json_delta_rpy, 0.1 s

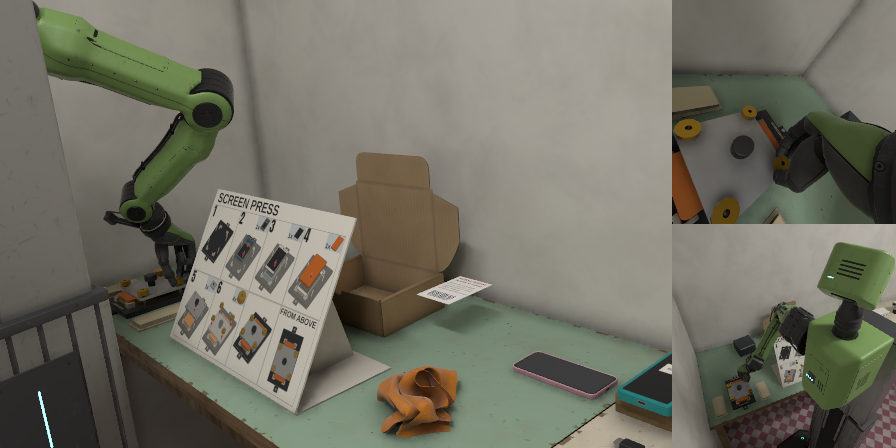R 173 -473 50, -4 5 -100, 30 -95 -6, 17, tips 15 31 124, 24 63 125, 5 63 125, -10 40 63. Base. Camera -1096 345 528, 66 -70 -26, -74 -66 -10

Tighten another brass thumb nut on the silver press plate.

{"arm": {"rotation": {"roll": -0.4, "pitch": -0.4, "yaw": -2.7}, "grip": 0.02}}
